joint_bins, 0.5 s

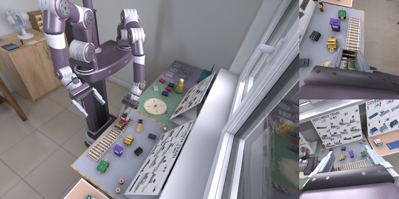R joints 78 -15 64 125 -77 -56 -172, 283 -364 314, 84 -6 -54, -9 -100 -3, 94. L joints -40 41 54 71 115 36 17, 330 -195 122, -1 -68 -73, -100 2 -1, 42. Torso joints 797. Base. Camera 737 -719 891, -32 66 -68, 86 50 9

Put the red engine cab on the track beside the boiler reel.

128 128 128 128 128 128 128 255 109 137 137 114 158 125 118 107 128 128 128 128
